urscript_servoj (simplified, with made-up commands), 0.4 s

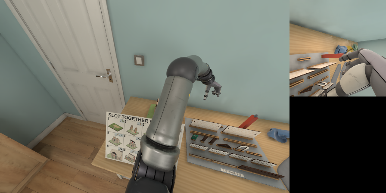R joints 6 134 59 69 -30 -52 47, -208 -632 289, -21 33 -92, -85 -52 0, 61, tips 13 -10 103, 13 89 104, 6 37 63, -8 34 55. Torso joints 793. Base. Head -75 40. Camera 69 -85 676, 21 -74 -64, -96 -27 0
servoj([0.1098, 2.3451, 1.0298, 1.2067, -0.5188, -0.9089, 0.8226])
rq_move(63)
set_thumb([0.013, -0.010, 0.103])
set_index([0.013, 0.089, 0.104])
set_middle([0.006, 0.037, 0.063])
set_ring([-0.008, 0.034, 0.055])
set_torso([0.793])
set_base([0.000, 0.000, 0.0000])
set_head([-1.3010, 0.6983])

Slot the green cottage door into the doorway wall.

servoj([0.0975, 2.3472, 1.0395, 1.2134, -0.5197, -0.9098, 0.8287])
rq_move(62)
set_thumb([0.012, -0.011, 0.103])
set_index([0.014, 0.090, 0.103])
set_base([-0.062, 0.000, -0.0006])
set_head([-1.2989, 0.6986])
